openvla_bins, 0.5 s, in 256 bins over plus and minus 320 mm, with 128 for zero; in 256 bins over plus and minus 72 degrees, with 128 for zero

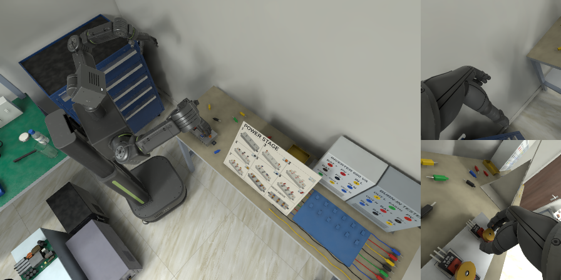R -31 -54 1329, 6 47 88, 81 49 -32, 35, tips 12 15 105, 18 63 105, 3 63 105, -11 64 102, -23 65 92. L -350 -521 1324, 6 47 88, -82 52 -22, 81, tips 13 10 103, 18 -89 104, 3 -90 105, -11 -90 102, -24 -88 86. Base. Camera 1211, -7 -47 -88

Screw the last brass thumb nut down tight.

128 128 128 124 102 79 108 128 128 128 128 128 128 128 128 128 128 128 128 128 128 128 128 128 128 128 128 128 255 128 128 128 128 128 128 128 128 128 128 128 128 128 128 128 128 128 128
